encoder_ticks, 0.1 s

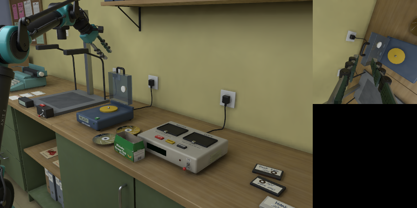R joints -80 27 77 -27 56 -53, 447 763 378, 47 49 -74, -44 -60 -67, 34. Camera 675 -673 555, 2 95 -30, 100 -2 0
1136,2356,2920,1739,2685,1441,34

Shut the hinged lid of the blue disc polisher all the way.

1151,2421,2929,1741,2683,1484,34
